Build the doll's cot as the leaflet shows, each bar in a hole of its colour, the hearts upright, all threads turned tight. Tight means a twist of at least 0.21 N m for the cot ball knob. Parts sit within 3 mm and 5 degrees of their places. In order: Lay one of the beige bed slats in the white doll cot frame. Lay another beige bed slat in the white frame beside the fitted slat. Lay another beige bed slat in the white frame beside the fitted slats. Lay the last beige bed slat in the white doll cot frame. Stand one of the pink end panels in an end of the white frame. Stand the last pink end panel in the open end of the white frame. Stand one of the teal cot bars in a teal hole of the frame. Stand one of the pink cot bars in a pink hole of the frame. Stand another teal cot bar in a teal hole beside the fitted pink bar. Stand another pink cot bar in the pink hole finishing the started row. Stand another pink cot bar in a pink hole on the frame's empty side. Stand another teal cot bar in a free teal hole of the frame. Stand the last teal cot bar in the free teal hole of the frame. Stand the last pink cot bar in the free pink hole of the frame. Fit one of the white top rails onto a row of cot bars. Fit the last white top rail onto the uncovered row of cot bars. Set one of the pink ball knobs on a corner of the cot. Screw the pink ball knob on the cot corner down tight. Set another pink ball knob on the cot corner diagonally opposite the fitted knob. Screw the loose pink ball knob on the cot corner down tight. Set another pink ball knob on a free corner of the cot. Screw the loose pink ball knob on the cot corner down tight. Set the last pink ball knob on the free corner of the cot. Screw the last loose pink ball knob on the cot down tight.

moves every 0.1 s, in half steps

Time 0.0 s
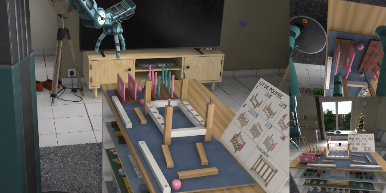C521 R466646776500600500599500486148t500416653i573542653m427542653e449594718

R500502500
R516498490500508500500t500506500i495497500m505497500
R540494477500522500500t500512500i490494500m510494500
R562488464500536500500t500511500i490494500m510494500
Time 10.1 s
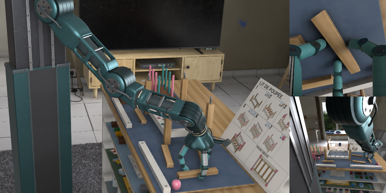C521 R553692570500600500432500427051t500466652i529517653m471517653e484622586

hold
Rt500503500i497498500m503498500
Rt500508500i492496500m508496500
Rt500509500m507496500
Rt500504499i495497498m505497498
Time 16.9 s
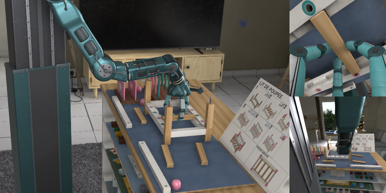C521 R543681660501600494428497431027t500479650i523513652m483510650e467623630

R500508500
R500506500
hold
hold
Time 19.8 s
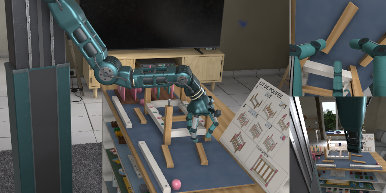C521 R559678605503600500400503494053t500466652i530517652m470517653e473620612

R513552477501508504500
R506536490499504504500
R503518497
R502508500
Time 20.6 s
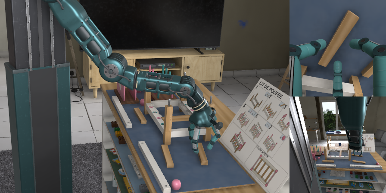C521 R560687603500600500400500497053t500466652i530517652m470517653e478617610

R500540500
R502534500
R500522500
hold
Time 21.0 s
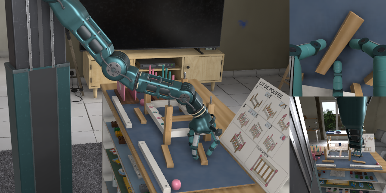C521 R560692603500600500400500497053t500466652i530517652m470517652e480615610

hold
Rt500502500i498499500m502499500
Rt500508500i493496500m507496500
Rt500512500i490494500m510494500
R502504500t500501500i499499500m502499500
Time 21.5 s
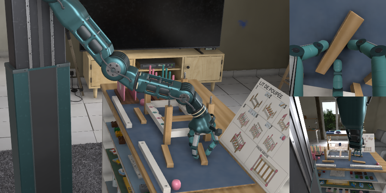C521 R560692603500600500400500497040t500473652i525514652m475515653e480615610

Rt500503499i495497498m506497498
Rt500507497i490494496m511494496
R502500500t500510497i488493496m513493495
R502486500t500509497i491495497
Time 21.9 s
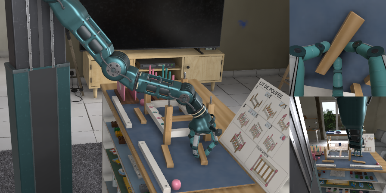C521 R560692603500600500400500497030t500475652i519511651m480511651e480615610

R500474500m506496497
R500470500
R500476500
R500484500
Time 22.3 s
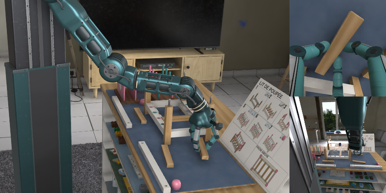C521 R560686603501600500400501497027t500474652i517510650m483510650e478617610

hold
R502500500
hold
hold
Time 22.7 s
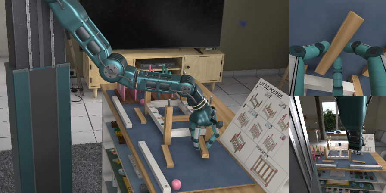C521 R560685603500600500400500497027t500474652i517510650m483510650e478617610

hold
R497476513502484500500
R491448526502468502500
R484428538502454500500
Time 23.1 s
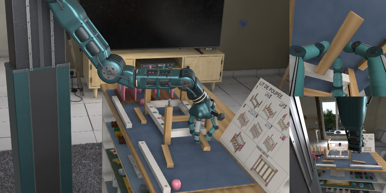C521 R559677606500600501402500481027t500474652i517510650m483510650e476618610

R480420549502444500500
R478426558502440500500
R475442565502440502500
R469464572502440502500
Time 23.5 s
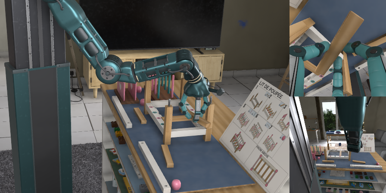C521 R554663618501600502416501445027t500474652i517510650m483510650e475619612

R466482581502440500500
R462502588502440500500
R461514592502440500500
R464524596504440499500
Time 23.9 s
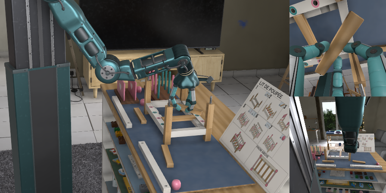C521 R545663639501600503454503411027t500474652i517510650m483510650e473621618

R468528597504440499500
R476530595502440500500
R484532596502440500500
R490532594504440499500
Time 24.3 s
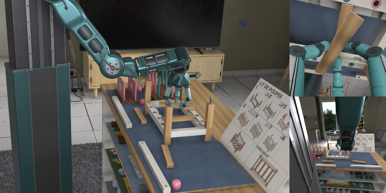C521 R540669660500600504498504400027t500474652i517510650m483510650e475618626

R495532589503444497500
R498534564503460497500
R499532535502478498500
R499522515502490500500
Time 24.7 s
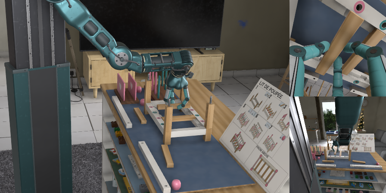C521 R540676672500600505524505403027t500474652i517510650m483510650e481612633

R499510504502496500500
hold
hold
R502510500
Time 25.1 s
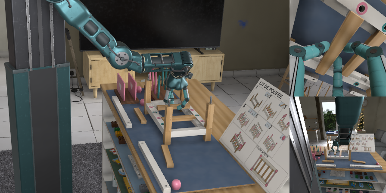C521 R540676672500600506525506403027t500474652i517510650m483510650e481612633

R502516500
R502514500502500502500
R502510500
R500512500500500500500
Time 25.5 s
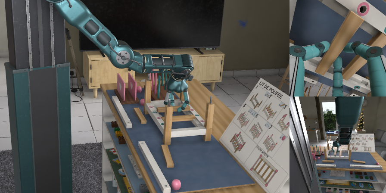C521 R540679672499600507525507403027t500474652i517510650m483510650e483611633

R500514500
R500516500
R500516500
R500514500
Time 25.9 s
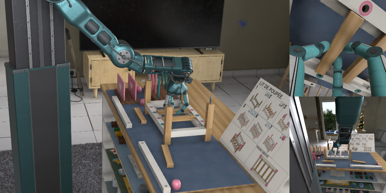C521 R540681672499600507525506403027t500474652i517510650m483510650e483610633

R502510500
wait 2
Rt500509497i495497498
Rt500506498i499499499m502499499
R500504500t500500499i505503501m495503501
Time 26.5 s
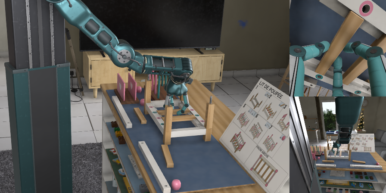C521 R540682672499600507525507404028t500474652i518510650m483510650e483610633

Rt500496500i509505502m491505502
Rt500495500i510506502m490506502
Rt500495501i507504502m493504502
R500500500t500498500i503502501m497502501
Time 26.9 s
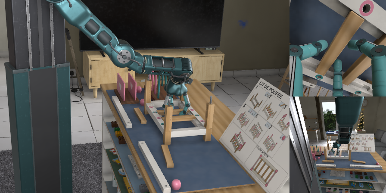C521 R540682672499600507525506403046t500468653i527516652m473516652e483610633

R498484500
R491466498
R467464489498504500500
R440468476496510501500
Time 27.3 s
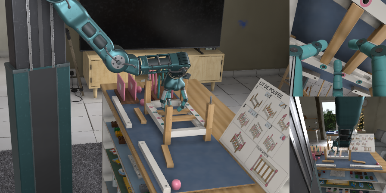C521 R535676671500600506523506403047t500468652i527516653m473516653e478615632

R420474470496518499500
R413480468494524499500
R411492468490530500500
R414506470488536501500
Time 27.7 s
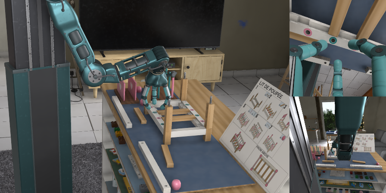C521 R517672664501600500504500400047t500468652i527516653m473516653e458628627

R430530470488540501500
R451550472489538498500
R473552481493526497500
R490542492496512499500
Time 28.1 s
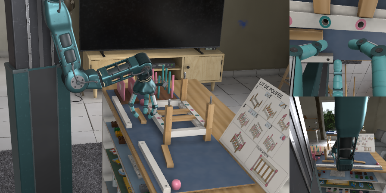C521 R507680659502600494481494402047t500468652i527516653m473516653e442633622

R497526497
R500514498
hold
hold
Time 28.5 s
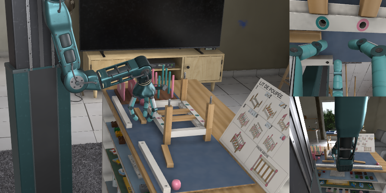C521 R507683658501600492480493402047t500468652i527516653m473516653e441633622

hold
R500518500
R500532502
R498532500
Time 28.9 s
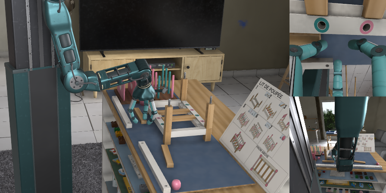C521 R507686658501600492480493402047t500468652i527516653m473516653e441633622

R500522500
R499514506
R497506513
R494502522
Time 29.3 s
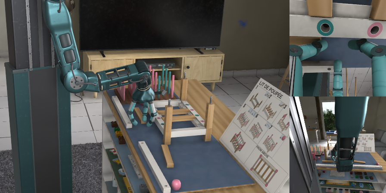C521 R506689660501600492480493402046t500469652i527516653m473516653e441633622

R494502528
R492502530
R490502531
R492502530
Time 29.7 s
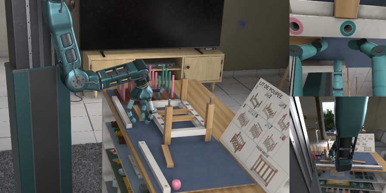C521 R505689667501600492480493402046t500469652i527516653m473516653e441633624

R492502530
R492502530
R492502530
R492502530
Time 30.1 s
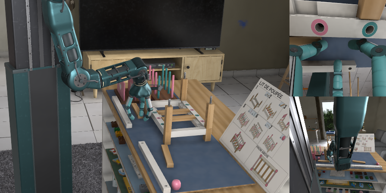C521 R503689673501600492480493402046t500469652i527516653m473516653e442632626

R492502530
R493502526
R496502519
R498498511
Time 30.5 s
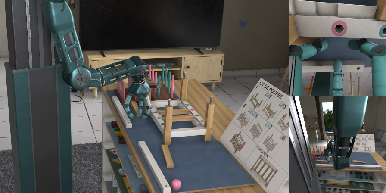C521 R502689678501600492480493402046t500469652i527516653m473516653e443632628

R499490504
R500478500
R502472498
R502480498
